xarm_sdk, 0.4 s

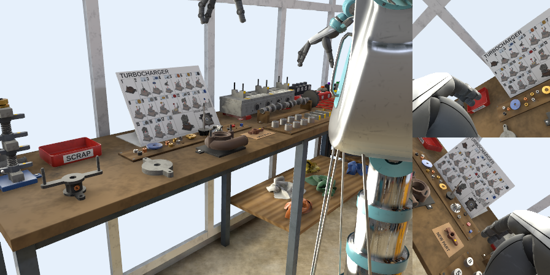R 283 -432 296, 0 0 -100, 100 0 0, 96, tips 15 -12 123, 21 106 124, 4 106 125. L 472 -27 445, 0 0 -100, -100 0 0, 96, tips 15 12 123, 21 -106 124, 4 -106 125. Base. Camera 27 880 406, 46 -84 -30, -88 -48 0
right.set_servo_cartesian([283.4, -431.8, 296.1, 179.9, 0.0, 90.0])
right.set_gripper_position(850)
right.move_thumb(15.0, -12.0, 123.1)
right.move_index(21.2, 105.6, 124.3)
right.move_middle(4.0, 106.3, 125.3)
left.set_servo_cartesian([471.8, -27.3, 445.5, -179.9, 0.0, -90.0])
left.set_gripper_position(850)
left.move_thumb(15.2, 12.0, 123.1)
left.move_index(21.2, -105.7, 124.2)
left.move_middle(4.1, -106.2, 125.3)
base.move(0.0, 0.0, 0.0)

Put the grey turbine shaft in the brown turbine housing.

right.set_servo_cartesian([283.9, -432.4, 295.8, 180.0, 0.0, 90.0])
left.set_servo_cartesian([472.4, -27.9, 445.4, -180.0, 0.0, -90.0])
base.move(109.3, -20.4, -10.6)
